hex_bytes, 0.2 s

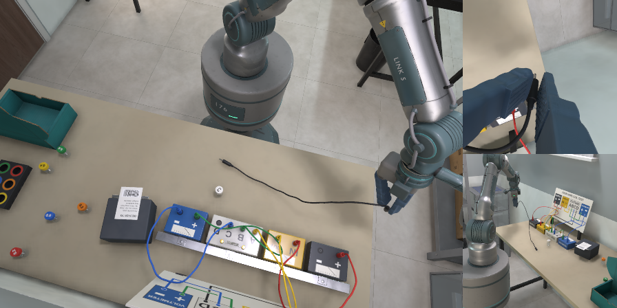R 414 646 168, 17 95 -25, 66 -30 -69, 10. Base. Camera 830, 4 91 42, 100 -4 0

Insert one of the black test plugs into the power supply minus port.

5FD75B7D688E70E6E4EE6800800800
